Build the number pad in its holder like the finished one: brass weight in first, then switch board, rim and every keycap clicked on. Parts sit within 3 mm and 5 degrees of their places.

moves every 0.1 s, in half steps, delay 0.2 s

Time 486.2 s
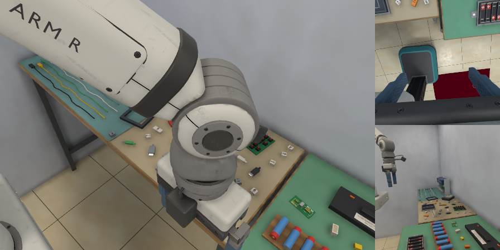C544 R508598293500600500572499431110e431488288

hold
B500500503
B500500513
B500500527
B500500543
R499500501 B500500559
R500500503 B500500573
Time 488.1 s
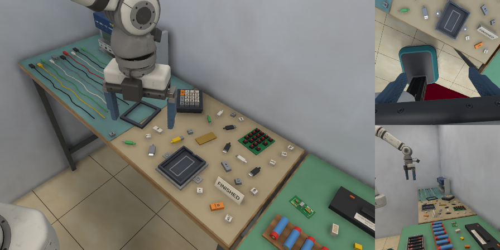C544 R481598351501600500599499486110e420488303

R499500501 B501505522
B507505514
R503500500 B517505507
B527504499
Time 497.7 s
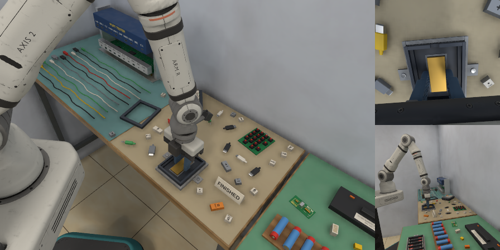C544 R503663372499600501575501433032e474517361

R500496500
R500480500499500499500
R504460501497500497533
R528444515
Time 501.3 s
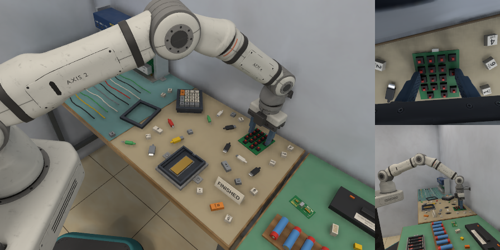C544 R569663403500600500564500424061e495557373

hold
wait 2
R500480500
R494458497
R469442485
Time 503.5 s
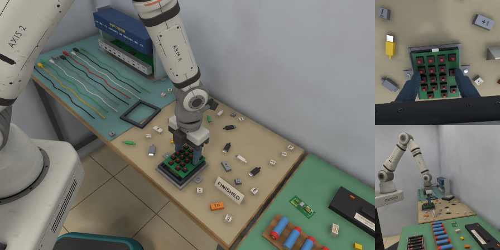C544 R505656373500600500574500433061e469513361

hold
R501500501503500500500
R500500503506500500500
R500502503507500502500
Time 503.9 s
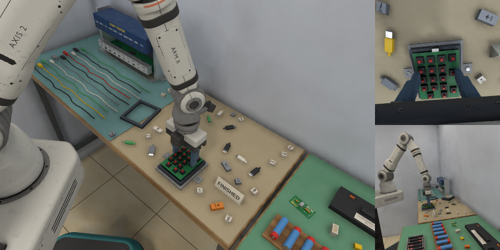C544 R505656374500600501574501433061e469513360

R501506501
R500508500503500500500
R499504496
R499500493
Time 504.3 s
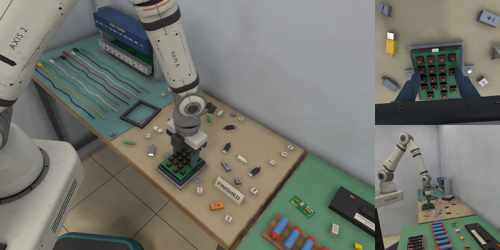C544 R505658374500600504574503433061e471514360

R500504494494500500500
R500506497492500500500
R500506500
R499504501
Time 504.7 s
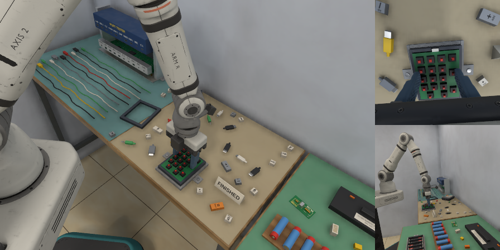C544 R505658373500600501574501433061e471514360

hold
R499502501
hold
R500502500500500500500
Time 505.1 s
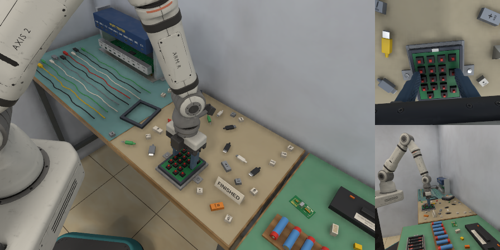C544 R505659373500600500574500433061e471515361

hold
hold
R500504500
R500510500
R500520500
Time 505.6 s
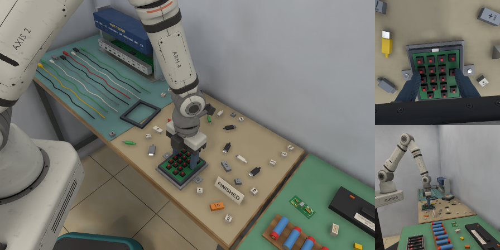C544 R505659373500600500574500433061e471515361

R500528500
R500530500
hold
hold
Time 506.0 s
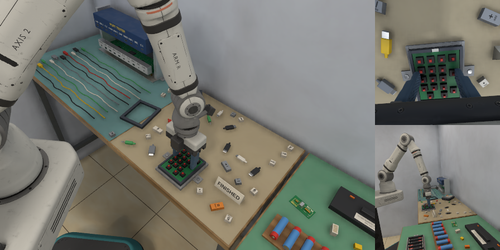C544 R505660373500600500574500433061e472515361

R500514500
R500504500500500500510
R500502500500500500507
hold
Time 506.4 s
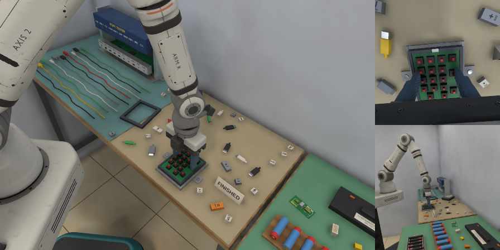C544 R505660373501600500574500433061e472515361

hold
R499498501
R497478503
R491458511500500500540
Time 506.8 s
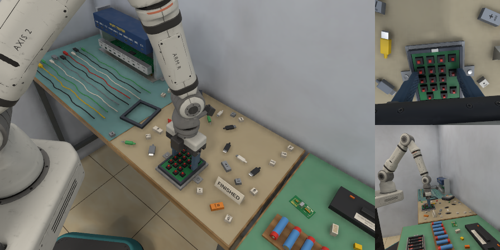C544 R505659373500600500574500433068e472515361

R470454540500496500540
R446462574500492500540
R433478595499490501535
R427490600499488501500
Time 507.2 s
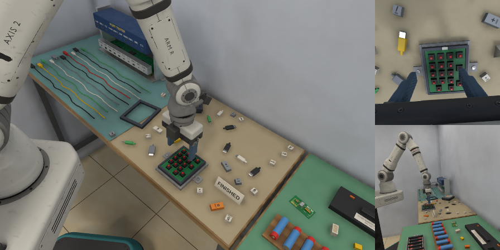C544 R499651382501600500576500435084e462509364

R427498600501488501500
R426502602503488500500
R426506602501486501500
R426510602500486500500
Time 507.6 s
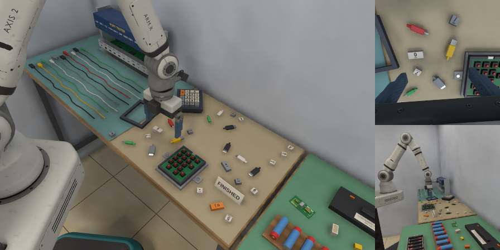C544 R484650404500600500581500442110e452508377

R429520599500490500500
R435526591501492501500
R451528570501494501500
R468524545501496501500
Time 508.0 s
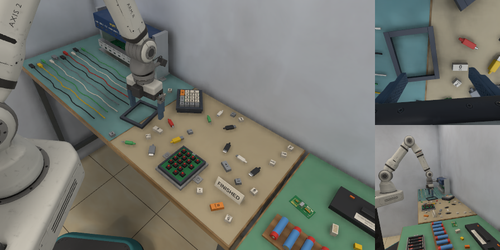C544 R469653425500600499586499449110e444512391

R484516521
R496506507
hold
hold
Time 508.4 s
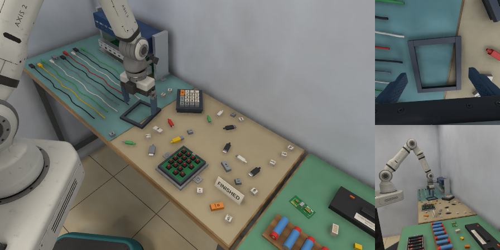C544 R464657431500600500587500450110e442515396

R501518501
R500536503
R501540504
R501530501
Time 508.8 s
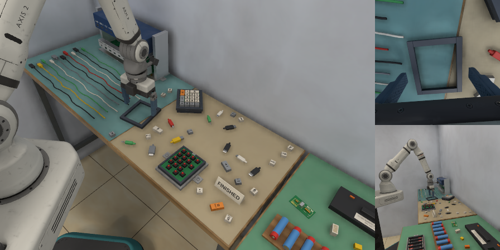C544 R464661431500600500587500450110e444518398

R500516500
hold
R500500500
R500500500501500499480
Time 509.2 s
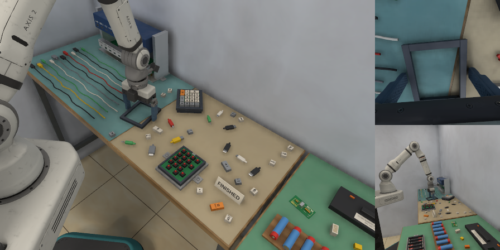C544 R464665431500600500587500450110e445521401

hold
hold
hold
hold
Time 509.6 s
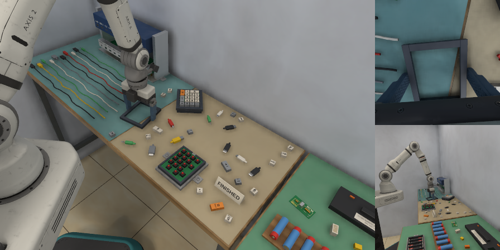C544 R464665431500600500587500450100e445521401

hold
R501478499
R504456493
R519442471500502500500
R536442446499506501500
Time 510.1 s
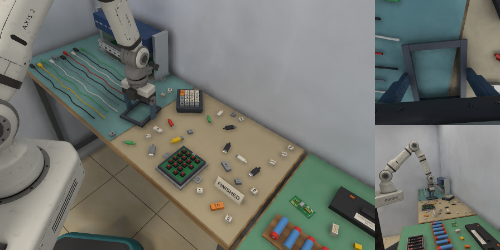C544 R465659430500600501587500450099e444517398

R551458426499508501500
R557480415500510500500
R558494411500510500500
R560500409499510499500
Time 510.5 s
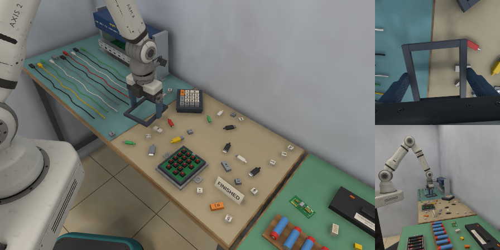C544 R474652416500600501584501446099e448510385

R560502409499512499500
R561502411499512499500
R561502411500510500500
R561506411500510500500
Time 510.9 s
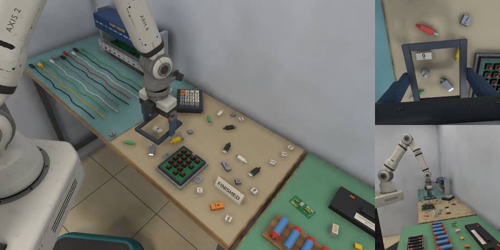C544 R487652397500600501579500439099e456509374

R560510412499510499500
R557514418499508499500
R544518436
R529518455
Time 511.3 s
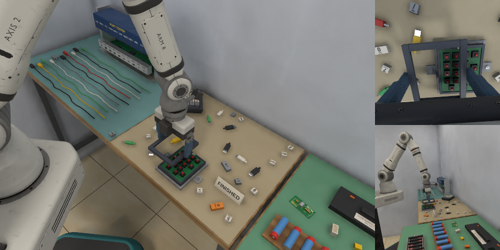C544 R500654378500600501575501434099e465510362

R515512478497502500500
hold
R500500500500500500500
hold
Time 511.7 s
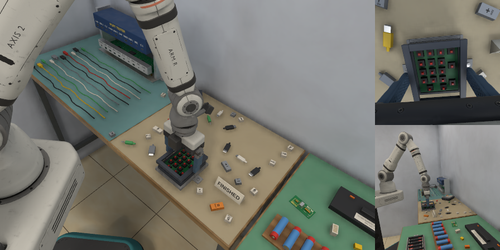C544 R504656371500600500574500433099e469512359

hold
R499508501
R500516503
R501518501
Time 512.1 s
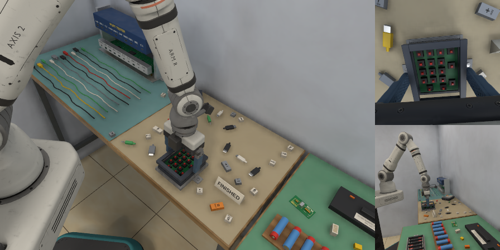C544 R504657372500600500574500433099e470513360

R500512500
R500510500
R500512500
R500516500
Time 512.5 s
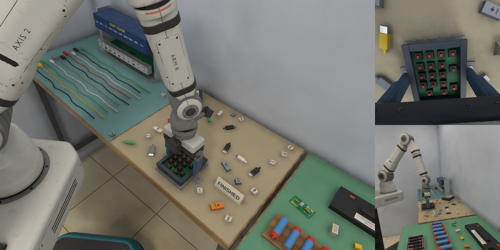C544 R504660372500600500574500433099e472515360

R500524500
R500526500
hold
hold
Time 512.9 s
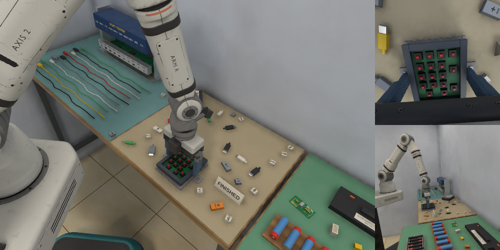C544 R504661372500600500574500433099e472516361

R500512500
R500504500500500500510
R499502501500500500507
hold
R500500500
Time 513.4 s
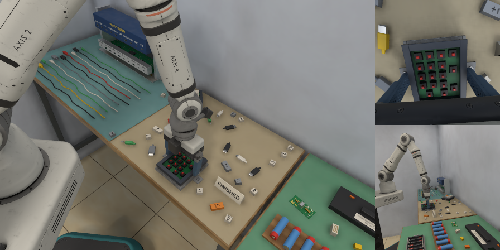C544 R504661372500600500574500433099e472515361

hold
hold
hold
hold
R499498501
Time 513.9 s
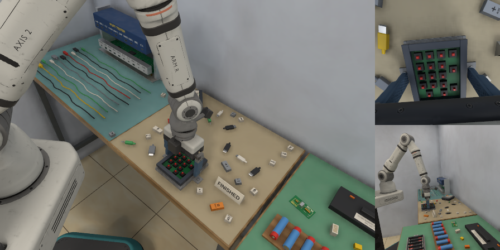C544 R504661372500600500574500433106e472515361

R497482500
R492462500
R462452501499500501500
R428454503496502504460
R402470505494504506460
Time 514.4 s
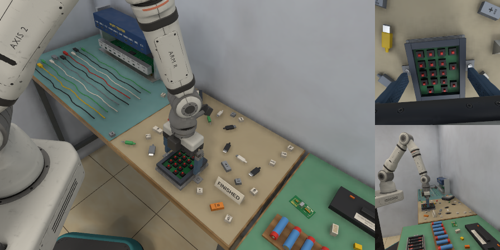C544 R502655372500600500574500433106e466510359

R391488508494506506460
R388498516494506506460
R391500528494506506460
R399500545494506508460
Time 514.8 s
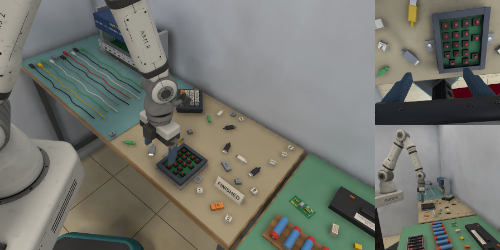C544 R481650374497600496572500430082e454503363

R408500563494506508460
R421504579494506508500
R429510588496504507500
R433522581497504506500
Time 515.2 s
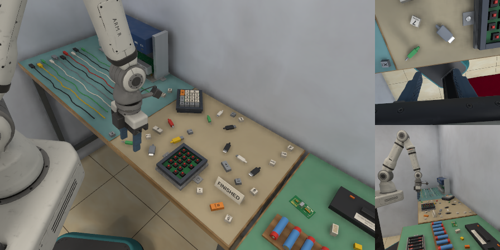C544 R460650385492599492569500427046e445503375

R435532568497504506500
R448532547
R467526529500502503500
R484514512
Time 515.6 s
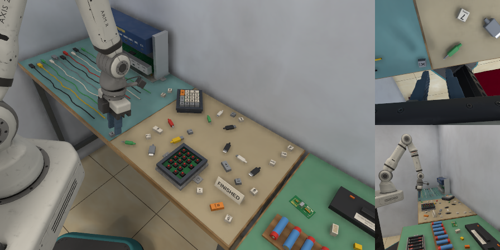C544 R446655400488599489567499426029e439508389

hold
hold
R500500500
R500502500
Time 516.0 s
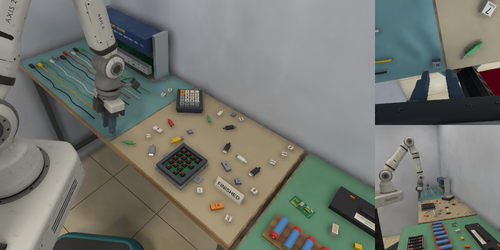C544 R442658403487599489566500425029e439510391

R500514500
R501524501
R501528501
R500524500
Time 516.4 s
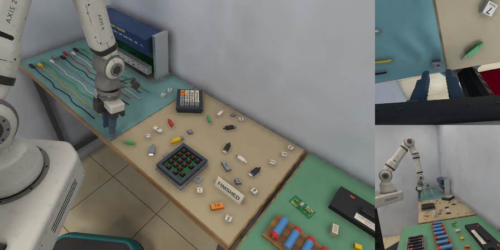C544 R442660403487599489566500425029e440512393

R500514500
hold
R500500500
R499500499500500500484
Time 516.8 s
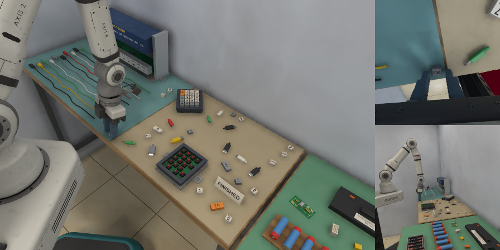C544 R443664403487599489566500425029e441515396

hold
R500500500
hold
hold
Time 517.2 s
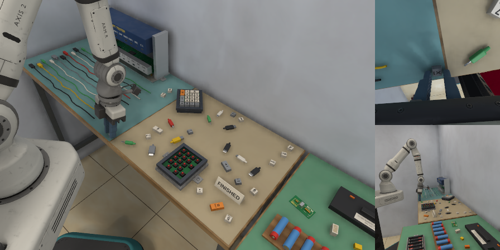C544 R442664403487599489566500425016e441515396

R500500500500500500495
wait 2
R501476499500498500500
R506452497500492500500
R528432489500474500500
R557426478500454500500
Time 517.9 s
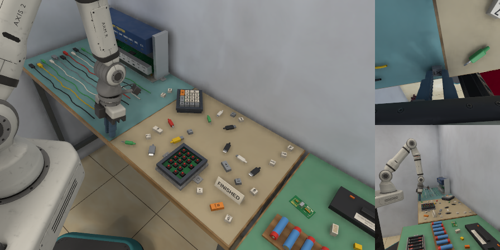C544 R443661403487599489567500426016e439510392

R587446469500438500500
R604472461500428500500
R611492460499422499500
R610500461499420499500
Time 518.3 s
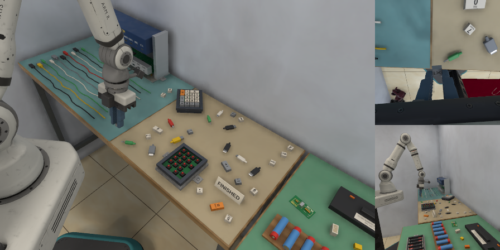C544 R457648398492599486589501455016e441503379

R605502462499418499500
R605504462501418499500
R608508460501420499500
R613510458500422497500
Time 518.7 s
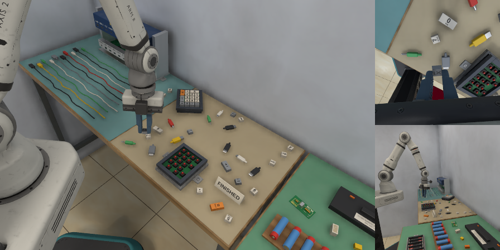C544 R483647388503599484598501521016e451505373

R612516461500428497500
R604524464500438500500
R581526472500458500500
R554524481500476497500
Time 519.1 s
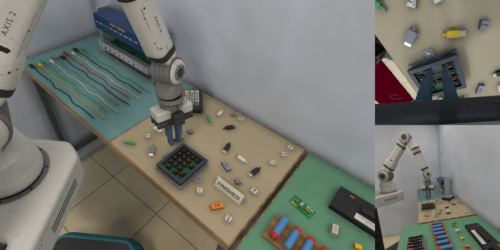C544 R503650380510599487578500563016e462510367

R526516492500490497500
hold
hold
R500500500
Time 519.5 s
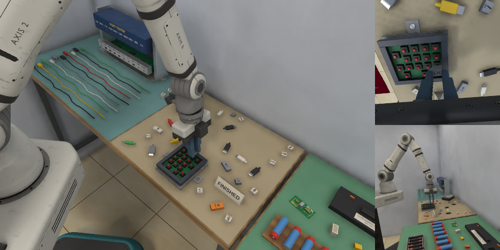C544 R513654376513599489567500574016e467513365

hold
R500508500
R500514500
R500514500
R500512500
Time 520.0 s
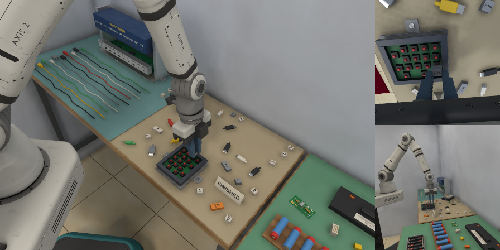C544 R513655376513599489567500574016e468514366

R500508500
R500504500500498500510
R500502500500500500507
hold
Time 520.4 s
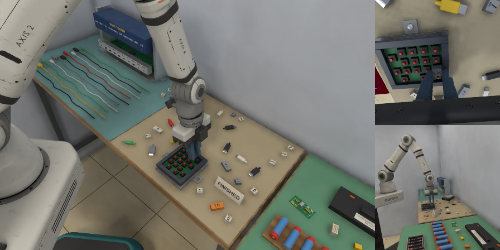C544 R513657376513599489567500574016e469515366

hold
R500498500
R500490500
R500484500501500501500
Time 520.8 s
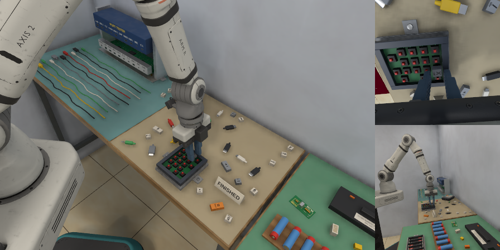C544 R513657376513599489567500574023e470515366

R499490501505498509500
R496498504511500514500
R496502504515500516500
R494500506515500516500
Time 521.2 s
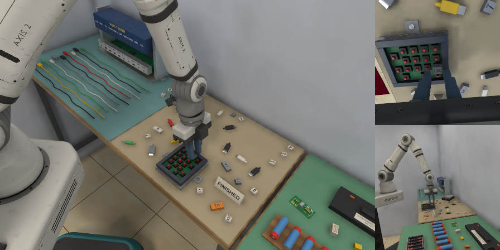C544 R513655376509599492566500575023e469514364

R497500503510500510500
hold
hold
hold
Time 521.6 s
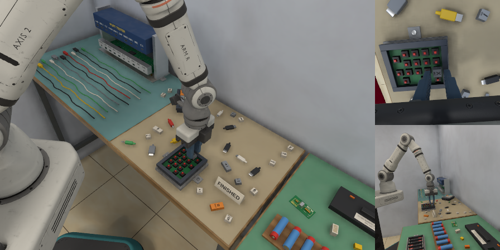C544 R512655377500600500567500575023e471515362

R500500500500500500478
hold
hold
hold
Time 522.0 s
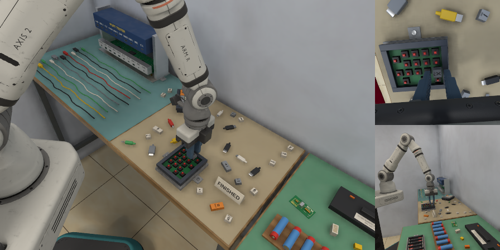C544 R512655377500600500567500575016e471515362

hold
hold
R500502500
R500510500
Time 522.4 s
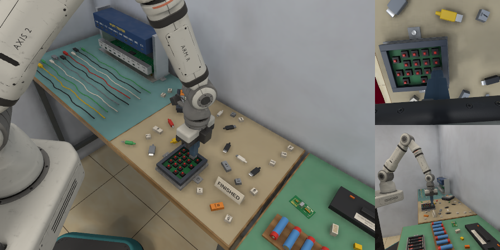C544 R512655377500600500567500575000e471515362

R500516500
R500518500
R500520500
hold
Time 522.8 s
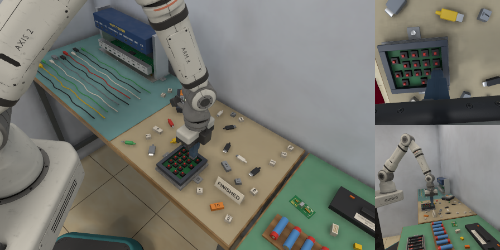C544 R512657377500600500567500575000e472516362

hold
R500510500
R501496501500500500522
R503478509501504501500
R509462521501510501500
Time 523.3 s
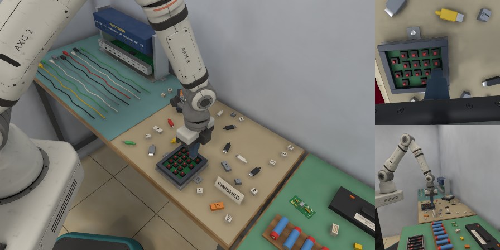C544 R512657377500600500567500575000e472516362

R527464557504530504500
R546476591510550507500
R555490606513566510500
R555500606515576507500
